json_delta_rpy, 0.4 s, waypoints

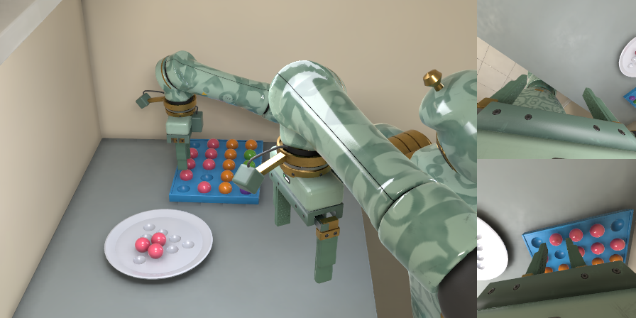R 401 -656 64, 0 -1 -100, -43 -90 1, 36. L 407 -66 282, 0 0 -100, 0 -100 0, 110. Base. Camera 704 502 813, -30 -79 -53, -93 36 -1

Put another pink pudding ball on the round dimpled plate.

{"right": {"position": {"x": -1.1, "y": 2.5, "z": -32.0}, "rotation": {"roll": 0.0, "pitch": 0.1, "yaw": 0.5}, "grip": 0.30}, "left": {"position": {"x": -0.1, "y": 0.1, "z": 0.0}}, "base": {"forward": -0.1, "left": 0.0, "turn_left": 0.0}}
